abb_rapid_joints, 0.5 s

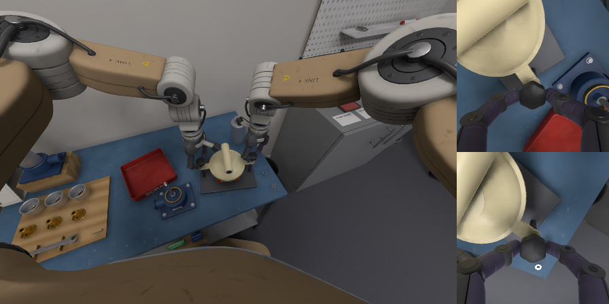R joints 106 -15 -132 63 -54 32 -146, 441 -40 126, 0 -1 -100, 76 -65 0, 27, tips 0 -22 145, 0 22 146. L joints 102 14 -111 96 -70 8 155, 392 150 128, 0 0 -100, -96 28 0, 26, tips 0 21 145, 0 -22 146. Torso joints 502. Base. Head 7 53. Camera 97 11 602, 59 7 -80, 12 -99 0
T_ROB_R: MoveAbsJ [106.0,-15.3,-131.5,62.9,-53.8,32.3,-146.2], vmax, fine, tool0;
T_ROB_R: g_MoveTo 26.6;
T_ROB_R: Set_thumb [0.0,-21.6,145.3];
T_ROB_R: Set_index [0.0,21.6,146.3];
T_ROB_L: MoveAbsJ [101.6,14.1,-111.4,95.7,-70.4,8.0,155.2], vmax, fine, tool0;
T_ROB_L: g_MoveTo 26.3;
T_ROB_L: Set_thumb [0.0,21.3,144.9];
T_ROB_L: Set_index [0.0,-21.6,145.8];
Set_torso [501.8];
Set_base [0.0,0.0,0.0];
Set_head [7.0,53.1];

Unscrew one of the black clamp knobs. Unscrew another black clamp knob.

T_ROB_R: MoveAbsJ [106.1,-15.1,-131.8,63.1,-53.3,32.4,-147.3], vmax, fine, tool0;
T_ROB_R: g_MoveTo 37.4;
T_ROB_R: Set_thumb [0.0,-27.4,145.5];
T_ROB_R: Set_index [0.0,27.8,146.4];
T_ROB_L: MoveAbsJ [101.9,13.9,-112.2,95.6,-69.6,8.3,156.4], vmax, fine, tool0;
T_ROB_L: g_MoveTo 35.1;
T_ROB_L: Set_thumb [0.0,26.2,145.0];
T_ROB_L: Set_index [0.0,-25.6,146.1];
Set_torso [503.0];
